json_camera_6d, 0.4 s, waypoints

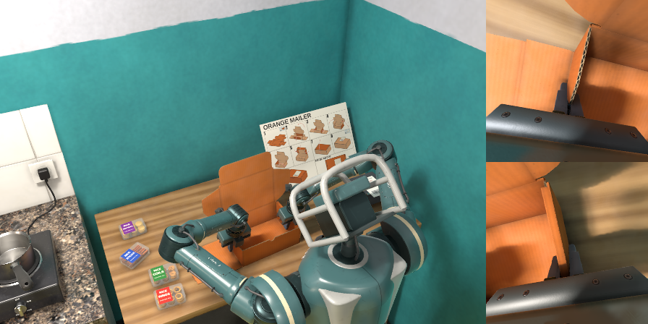R 172 239 1757, -12 61 79, 88 -30 36, 9. L -41 311 1688, -10 64 76, 88 -30 37, 2. Base. Camera 1252, -3 -81 -58
{"right": {"position": [0.172, 0.239, 1.757], "rotation": [-0.456, -0.736, 0.501, 0.882, -0.300, 0.362], "gripper": 0.009}, "left": {"position": [-0.041, 0.311, 1.688], "rotation": [-0.462, -0.707, 0.535, 0.881, -0.299, 0.366], "gripper": 0.002}, "base": [0.000, 0.000, 0.000]}

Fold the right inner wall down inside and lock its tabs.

{"right": {"position": [0.173, 0.260, 1.772], "rotation": [-0.465, -0.729, 0.503, 0.879, -0.308, 0.365], "gripper": 0.006}, "left": {"position": [-0.040, 0.312, 1.690], "rotation": [-0.461, -0.707, 0.537, 0.882, -0.298, 0.364], "gripper": 0.000}, "base": [0.000, 0.000, 0.001]}
